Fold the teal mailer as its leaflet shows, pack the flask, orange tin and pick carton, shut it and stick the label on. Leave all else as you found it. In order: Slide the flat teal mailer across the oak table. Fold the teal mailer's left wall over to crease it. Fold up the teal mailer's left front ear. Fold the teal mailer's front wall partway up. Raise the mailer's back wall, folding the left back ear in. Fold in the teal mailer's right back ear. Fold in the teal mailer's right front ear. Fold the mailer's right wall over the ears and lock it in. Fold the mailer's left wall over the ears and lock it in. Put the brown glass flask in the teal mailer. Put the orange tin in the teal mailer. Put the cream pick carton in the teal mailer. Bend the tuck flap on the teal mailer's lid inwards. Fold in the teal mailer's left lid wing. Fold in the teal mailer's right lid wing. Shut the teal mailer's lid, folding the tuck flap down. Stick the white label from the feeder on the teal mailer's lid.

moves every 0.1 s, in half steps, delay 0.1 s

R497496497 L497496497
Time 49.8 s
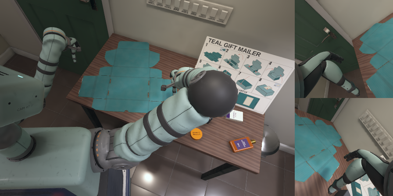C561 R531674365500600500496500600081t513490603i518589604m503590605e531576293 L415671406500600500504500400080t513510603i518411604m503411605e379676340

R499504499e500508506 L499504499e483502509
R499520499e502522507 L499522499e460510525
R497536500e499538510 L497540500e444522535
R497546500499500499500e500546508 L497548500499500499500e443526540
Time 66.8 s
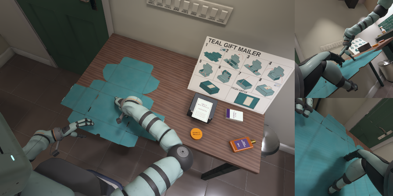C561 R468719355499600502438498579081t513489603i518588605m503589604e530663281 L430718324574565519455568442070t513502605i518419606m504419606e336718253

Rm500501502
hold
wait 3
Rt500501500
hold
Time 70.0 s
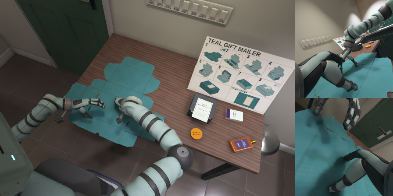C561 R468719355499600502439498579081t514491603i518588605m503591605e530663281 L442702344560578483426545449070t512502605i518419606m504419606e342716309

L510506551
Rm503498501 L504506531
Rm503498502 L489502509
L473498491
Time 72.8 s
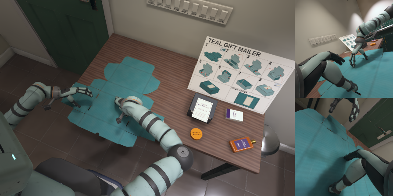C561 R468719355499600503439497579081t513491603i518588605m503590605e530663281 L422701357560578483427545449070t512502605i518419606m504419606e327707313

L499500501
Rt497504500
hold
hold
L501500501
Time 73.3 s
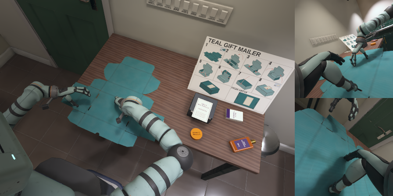C561 R468719355499600502439498579081t513491603i518588605m503590605e530663281 L422701358560578483427545449070t512502605i518419606m504419606e326707313

Rm504492503 L501502501
hold
hold
Rm504491503
hold
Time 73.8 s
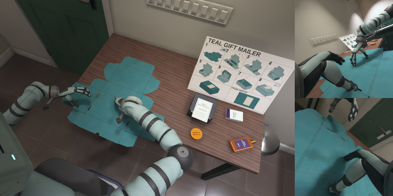C561 R468719355499600503439497579081t513491602i518588605m504590605e530663281 L422701358560578483427545449070t512502605i518419606m504419606e326707313

Rm504491502
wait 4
Rm503490502
hold
L483502500499498499500
L443514501496490496500
L410524502491484492500
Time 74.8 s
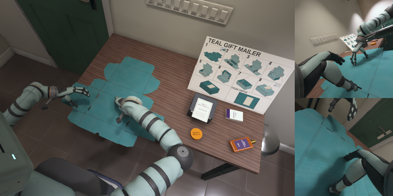C561 R468719355499600502439497579081t513491602i518588605m504590605e530663281 L417703358562577484429545446070t512502605i518419606m504419606e322707309

Rm503490503 L400526501490482490500e447502419
L400528504491484492500e459500422
L401530505491486492500e466498429
L403536509493488493500e475496440
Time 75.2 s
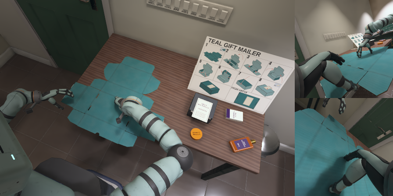C561 R468719355499600503439497579081t513491602i518588605m503590605e530663281 L395709359569571487440546435070t512502605i518419606m504419606e312707291

L407544516e485496458
Rm504489503 L417550518e495500473
L440556514
L466558506
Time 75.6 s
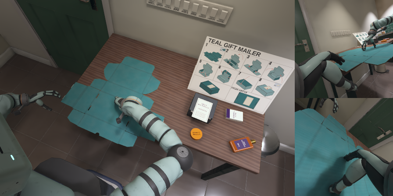C561 R468719355499600503439497579081t512491602i518588605m503590605e530663281 L377720362570570488442546433070t512502605i518419606m504419606e311707284

Rt498503500 L494552500
L515538493
Rm504490502 L529514487
Rt499503501 L532488487
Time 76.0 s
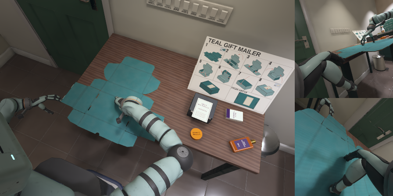C561 R468719355499600503439497579081t512492602i518588605m504590605e530663281 L379728360570570488442546433070t512502605i518419606m504419606e314711282

L522460491
L515442495
L520432494
L528428491
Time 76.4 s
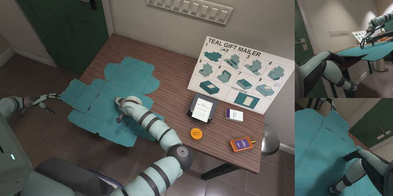C561 R468719356499600503439497579081t512491603i518588605m504589605e530663281 L384717359570571488442546432070t512502605i517420606m504419606e311707284

L539428488
L551436485e498492526
L563456480i501499499e512506525
Rt500503500 L573480478e525516521
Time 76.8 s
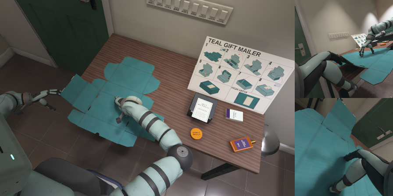C561 R468719355499600503439497579081t512491603i518588605m504589605e530663281 L392705356570571488442546432070t512502605i517420606m504419606e309705288

L583502477e539528517
L589516477500500500500e553536512
Rm503491502 L587524475e561542506
L580524477e564538500
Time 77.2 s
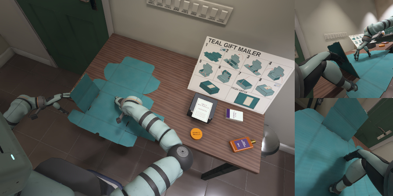C561 R468719355499600503439497579081t513492602i518588605m504590605e530663281 L413707350570570488442546432071t512502605i518418605m504419606e320713292

L569520480
L551514485i500501501
L525508491
L501502499
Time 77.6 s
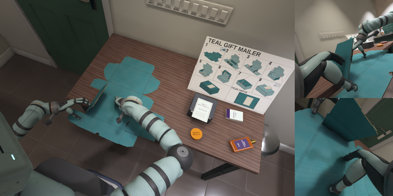C561 R468719355499600503439497579081t513492602i518588605m504590605e530663281 L423711347570570488442546432070t512502605i518419605m504419606e329717291

L476496508
Rt500502501 L455496518i500501500
L437502526
L427510533e452474495
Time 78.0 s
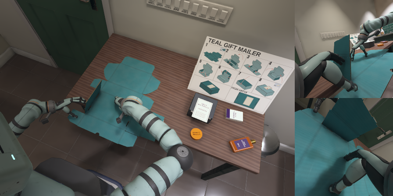C561 R468719355499600503439497579081t513492603i518588605m504590605e530663281 L417710349570570488442546432070t512502605i518419605m504419606e325715291

Rm503490503 L426520537i500501500e463480492
L429520543e470482499
Rt501502500 L432508554i499500500e478480515
Rt501502500 L439498564503502500500i500499500
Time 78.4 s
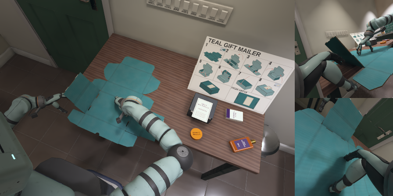C561 R468719355499600503439497579081t513492603i518588605m504590605e530663281 L399714360570570488442546433070t512502605i518420605m504419606e314709292

L455492568508508497500
R500514492m503490502 L475492567514512497500t500497500i500505500m500504500
R498492487493504499500 L494492567517516497500t500491500i500511500m500510500
R495478482494512497500 L509490566521520495500t500495500i500501500m500500499
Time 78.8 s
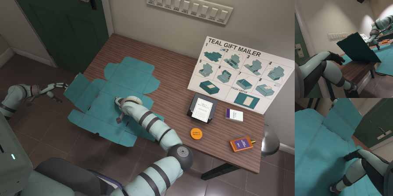C561 R468718355499600502440498580081t513493603i518588605m505586606e531662281 L392713375571570487438553443062t512499605i518424605m504423606e317707303

R494478478497522497500t500498501m501495501 L516486565525522494500t501488500i500507500m500503499
R488488472497528500500t500496501m498506499 L518486562527522495500t500499500i500503500m500504500
R484496471497530500500m497508498 L524488562527522495500t500498500
R487500473499528499500m498507498 L530490562527522495500t500499500m500501501
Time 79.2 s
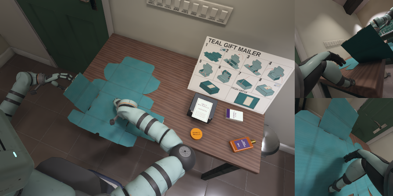C561 R466716350500600500457500590081t513490603i518588605m505586606e531661280 L396711390572568488433565466052t513493605i518429605m504428605e329704320

R488504478500526500500m499504499 L540494557528520494500t501484498i500510499m500503499
R490510482501520501500 L551498551528516494500t500499500i500501500m500502500
R494518486500510500500 L562500545528514494500
R497520489504504498500 L567502534527512495500
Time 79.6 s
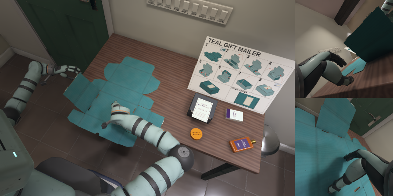C561 R464718346500600500470500595081t513490603i518588605m504590605e531664280 L407711402575566492434574490044t513488605i518432605m504430605e346697335

R498510490514502494500t499500500 L565504518521508495500
R500508492521500490500 L561508503514504497500
R498508493525498488500 L556510487508502500500
R498508493524498490500m500498500e500526489 L546506481
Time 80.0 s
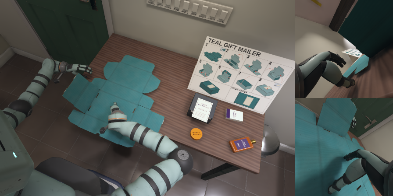C561 R463719345506599515470488595081t513489603i518588605m503590605e531669278 L421712404576564496436576503048t513491605i518430605m504430605e357694339

L524502487501500499500
R501508499504500498500 L507500496
Rt500499500 L501498499500500500500
hold
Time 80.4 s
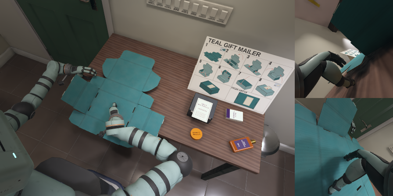C561 R463719345509597521470483594081t512489603i518588605m503590605e531670277 L424713402577564496436577503048t513491605i518430605m504430605e359696338

Rm500498501
hold
Rm500497501
Rt501500500m500497501 L500496497
L500494497
hold
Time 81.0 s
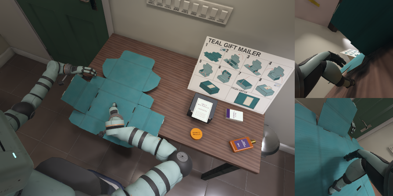C561 R463719345509597521470483594081t512489603i518588605m503590605e531670277 L424713402577564496436577503048t513491605i518430605m504430605e358696338

hold
R503508500490500504500t501501500m501497501 L470488488503502500500
R504506501478500509500 L439478475507504498500
R504502504476498510500 L435480455511506497500
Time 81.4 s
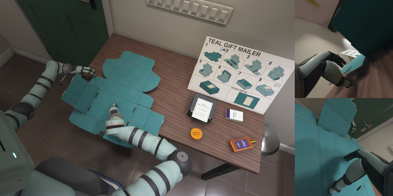C561 R463719345507599515471487595081t512489603i518588605m503591605e531668279 L420711401576564497436577505048t513491605i518430605m504430605e352698335

R504498504479498510500t501501501m500496502 L446488435514508494500
R507486507485494507500t501502501 L456494416518510493500
R512476514490486504500m500497501 L458494405521510492500
R513478521496476502500m500500499 L460496403521512492500
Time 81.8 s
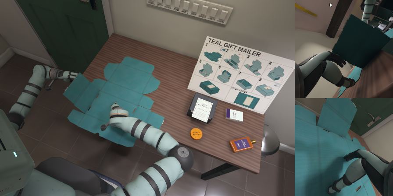C561 R464717347501600501467499595081t513490603i518588605m504587607e531662281 L408709386579562500439577518048t513491605i518430605m504430605e340708321

R515488525499470501500t499499500m500502499 L462500403518512493500
R518496528500468500500m500503499 L465504403517512494500
R516500526501468501500 L472510404514510494500
R510508518501478501500 L485520414511508494500
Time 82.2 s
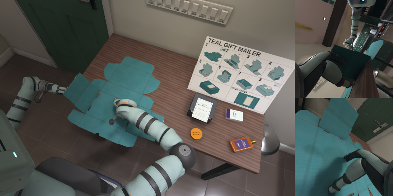C561 R467715353500600499447501585081t513489603i518588605m504589606e531659282 L400710366581558503444576533048t513491605i518430605m504430605e331714304

R507518510500488500500 L498530426
R504526504500494500500 L513542443501504499500
R503528503 L522548460501502499500
R503524500 L515532478
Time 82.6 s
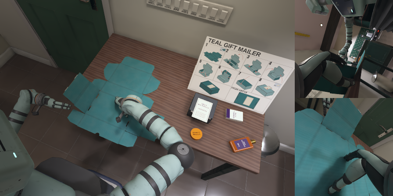C561 R469718355499600500440500580081t513489603i518588605m504589605e530660282 L400716352583556503447576537048t513491605i518430605m504430605e331718294

R503522497497500497500
L503502503
Rm499501502
hold
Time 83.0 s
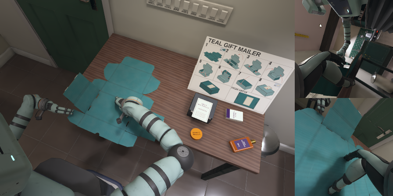C561 R469719355499600503440497580081t513488603i518588605m504589604e530662281 L402720350583556503447576538048t513491605i518430605m504430605e333719292

Rt500502500m499502502 L504498498
L527500489
R503522500t501502501 L546500483
Rm499503502 L542496485499500501500
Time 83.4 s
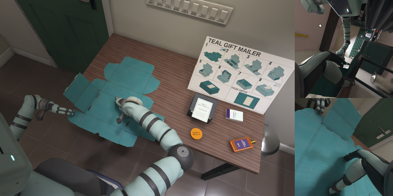C561 R469719355499600503440497580081t513488602i518588605m504589604e530662281 L406721348583556503447576538048t513491605i518430605m504430605e336720290

Rm498503502 L527488489
Rt500503501 L513472495
R501522499m498504502 L504456498
L506452494e500498506
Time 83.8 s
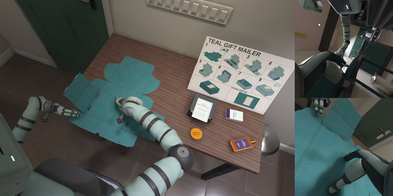C561 R469719355498600503439496579081t513489603i518588605m504588605e530662281 L411716346582557503447576538049t513492605i518430605m504430605e336721291

Rm498504502 L511452488
L517456480t500499499
Rm497505501 L522464471t500498499
L535472467
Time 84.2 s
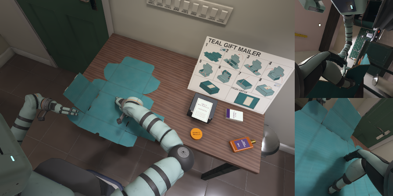C561 R469719355498600504439496579081t513489603i518588605m504589606e531662281 L414707342582557503446576538050t512493604i518430605m504430605e337721290

Rm497505500 L546482466
L553496468t501497500
L556510470t501497500
Rm497505500 L549524478
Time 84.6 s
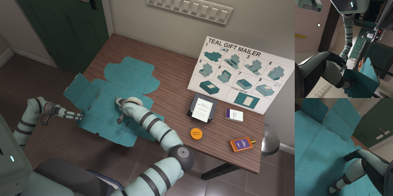C561 R469719355498600504439496579081t513489603i518588605m504589606e530662281 L424705334582557503447576538049t512492604i518430605m504430605e344723286

L539530485e514504488
Rm497505500 L522522494t501498501
Rm497505500 L507510501
Rt501503500 L494496506t501500501
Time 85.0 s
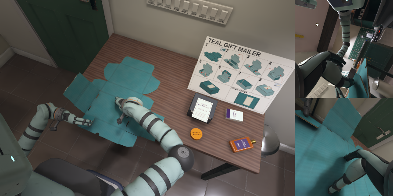C561 R469719355498600503439496579081t513489603i518588605m503589605e530662281 L431710331583556503447576538046t512489604i518430605m504430605e346724284

Rm498506500 L483484509
L465472516
L448468525t501502500
Rt501504501 L438480530
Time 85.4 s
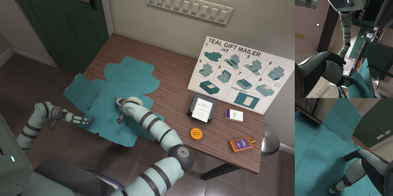C561 R469719355499600503439497579081t513490603i518588605m504590605e530662281 L425705333582557503447576538046t513489605i518430605m504430605e340722287

Rt501505501m497505500 L440500528
Rt501506501 L452528518t499501500
Rt501507502 L470542508
Rt501507502 L486528503
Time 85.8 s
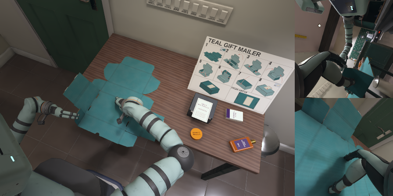C561 R469719355499600503439497579081t513490603i518588605m504590605e530662281 L414708337583556503447576538048t513491605i518430605m504430605e333720287

Rt501507502 L497508503
Rm497505501
Rt501506501
Rm497505501 L500500503
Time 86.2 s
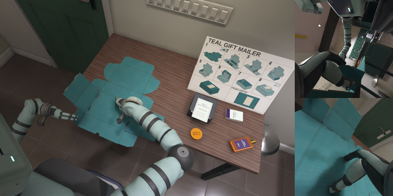C561 R469719355499600503439497579081t513490603i518588605m503590605e530662281 L413710337583556503447576538048t513491605i518430605m504430605e333720286

Rt501505501
Rt501503500 L500502506
Rt501503500 L499502507
Rm497504500 L499502507
Rt501504501
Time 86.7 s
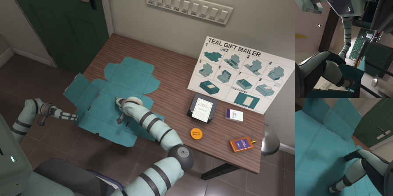C561 R469719355499600503439497579081t513490603i518588605m503590605e530662281 L413711338583556503447576538048t513491605i518430605m504430605e333720286

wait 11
Rm497504501
hold
hold
hold
hold
hold
hold
hold
hold
Rm497505501
hold
hold
hold
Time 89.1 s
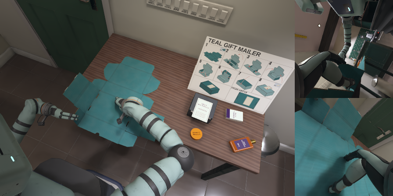C561 R469719355499600503439497579081t513490603i518588605m504590606e530662281 L413711338583556503447576538048t513491605i518430605m504430605e333720287

hold
hold
hold
Rm498505500
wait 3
Rm497505500
hold
L495496485499490499500e508506463
R500522503 L492492456500476497500e513510405
Rm497505500 L496496444501466496500e521508374
L506506450501464496500e523496375
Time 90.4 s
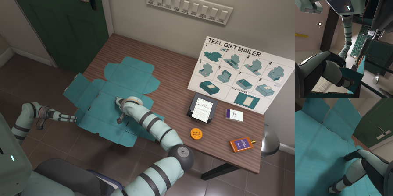C561 R469719355499600503439497579081t513490603i518588605m503590605e530662281 L412710332582555513444576531048t513491605i518430605m504430605e336721269

L519520463500462497500e523488386
Rm498504500 L530534471500462497500e530482396
L538542478500464497500e537480409
L541540481500466497500e539476424
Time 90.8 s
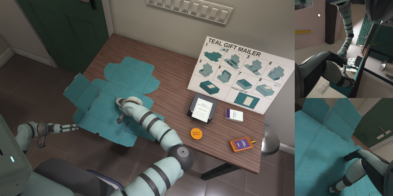C561 R469719355499600503439497579081t513491603i518588605m503590605e530662282 L416714325577553534439578516048t513491605i518430605m504430605e340719251

L542532496499474499500e527488460
Rt501504500 L547520517499486499500e510508512
L549510533499494499500e501520545
Rt501504501 L545504537e500522558
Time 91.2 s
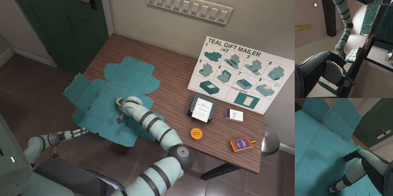C561 R469719355499600502439498579081t513491603i518588605m503591605e530661282 L427721325570552549439579504048t513491605i518430605m504430605e346718246

L532490530e493518554
Rm498503500 L515474517e480510541
L504458510e473504537
Rm497503501 L503446508e474504539
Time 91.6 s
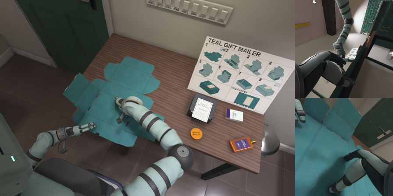C561 R469719355499600502439497579081t513490603i518588605m504590605e530661282 L433718330570552549438579504048t513491605i518430605m504430605e343721255

L505440515e484506546
Rm498503501 L509440522e494510555
L512450531t499496500e510512554
Rm499502501 L514460535t498494499
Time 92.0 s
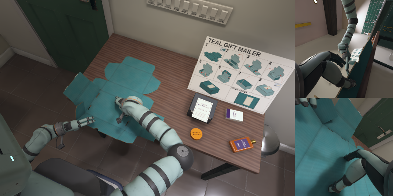C561 R469719355499600502439498580081t514491603i518588605m502591605e530661282 L434706333570552549439579504054t515497605i518430605m504430605e342723266

L515472534t497491499
Rm500501501 L513482529t496489499
Rt499503500m501501501 L510490521t496488500
L506496514t495488500
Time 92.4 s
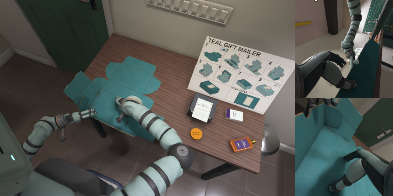C561 R469719355499600502440498580081t514492603i518588605m501592605e530661282 L436701339570552549439579503054t515497604i518430605m504430605e346724272

Rm502500502 Lt496488500
Rm502499502 Lt496488499
Rt498502501m503498502 L496506490t496489499
Rm503497502 L488514472
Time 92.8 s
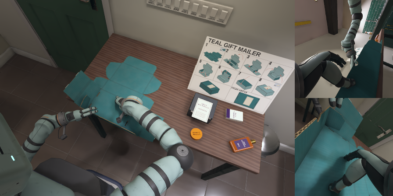C561 R469719355499600502440498580081t515493603i518588605m501593605e530661282 L437701341570552549439579503048t514491604i518430605m504430605e347724274

L481522459
Rt497502500m503497501 L476532455t498496500e456484450
Rm504496501 L468534458t499499500
Rt496502500 L457528461t500501500
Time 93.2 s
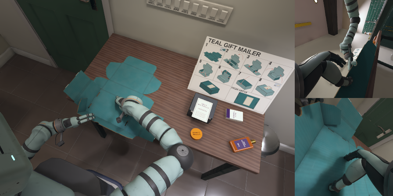C561 R469719356499600502440498580081t515493603i518588605m502592605e530661282 L432706332570552549439579503041t510484604i518430605m504430605e336721263

Rm504495501 L440516467t502506501
L426504471t502507501e402448484
Rt495503500m504494502 L442498480
L474496492t501503500
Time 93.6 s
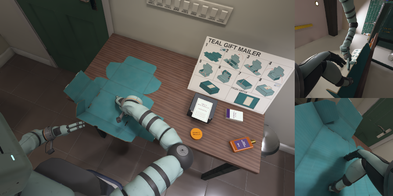C561 R469719356499600502441498580081t515492603i518588605m502592604e530661282 L420709325570552549439579503045t512488605i518430605m504430605e321713259

Rt495503500
Rt494503500m505493502
hold
Rm505492502
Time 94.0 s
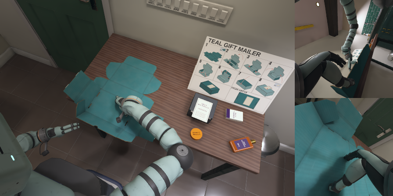C561 R469719356499600502441498581081t515492603i518588605m503592604e530661282 L417709324570552549439579504048t512491605i518430605m504430605e317711259

Rm505491503
Rt493503500 L501498499
Rm504491503
L500498500
hold
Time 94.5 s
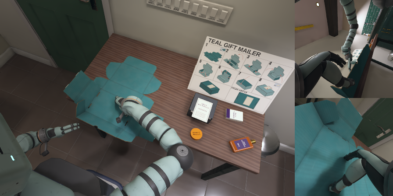C561 R469719356499600502441498580081t514492603i518588605m506591605e530661282 L417709324570552549439579504048t512491605i518430605m504430605e317711259

Rt493504500m501491502
hold
hold
Rm500491502
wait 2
Rm499491503
hold
Rt495503501m499491503
Rm499491503
R506522497t497503500m498491502
Rt497503500
